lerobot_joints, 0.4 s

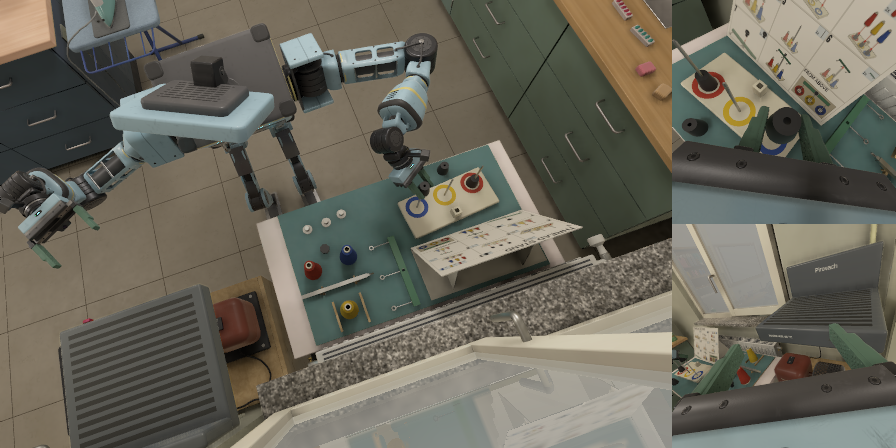R joints 41 65 53 121 -78 70 0, 418 -440 1218, 88 47 -7, 47 -88 -2, 110. L joints 139 81 -102 128 -129 84 81, 513 451 955, 60 38 -70, 54 -84 0, 38. Torso joints 334. Base. Camera 858 123 2037, -30 4 -95, 35 94 -7
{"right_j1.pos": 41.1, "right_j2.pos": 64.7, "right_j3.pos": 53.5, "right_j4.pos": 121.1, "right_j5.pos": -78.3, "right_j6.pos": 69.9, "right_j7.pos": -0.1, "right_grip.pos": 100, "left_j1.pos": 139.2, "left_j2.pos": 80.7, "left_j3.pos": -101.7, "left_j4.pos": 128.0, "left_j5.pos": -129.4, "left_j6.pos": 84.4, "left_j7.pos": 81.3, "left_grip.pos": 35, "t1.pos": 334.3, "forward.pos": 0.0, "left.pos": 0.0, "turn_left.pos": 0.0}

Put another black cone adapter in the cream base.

{"right_j1.pos": 41.1, "right_j2.pos": 64.7, "right_j3.pos": 53.5, "right_j4.pos": 121.1, "right_j5.pos": -78.3, "right_j6.pos": 69.9, "right_j7.pos": -0.1, "right_grip.pos": 100, "left_j1.pos": 138.5, "left_j2.pos": 81.0, "left_j3.pos": -101.9, "left_j4.pos": 127.7, "left_j5.pos": -129.6, "left_j6.pos": 83.6, "left_j7.pos": 81.3, "left_grip.pos": 26, "t1.pos": 334.3, "forward.pos": -0.1, "left.pos": 0.2, "turn_left.pos": 0.0}
